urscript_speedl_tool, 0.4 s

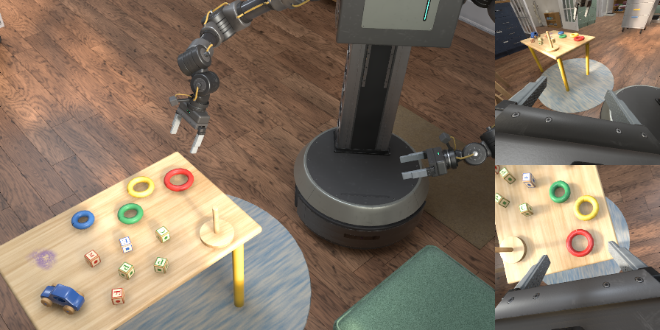R -214 1262 1419, -37 89 -28, -60 0 80, 110. L 496 1288 1314, -94 33 7, 18 31 93, 110. Camera 1896, 0 70 72, 100 0 0

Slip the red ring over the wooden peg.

speedl(in_tool([-0.040, -0.001, 0.079, 0.00, 0.00, 0.00]), a=5) # right
rq_move(0) # right
speedl(in_tool([-0.080, 0.029, 0.029, 0.00, 0.00, 0.00]), a=5) # left
rq_move(0) # left
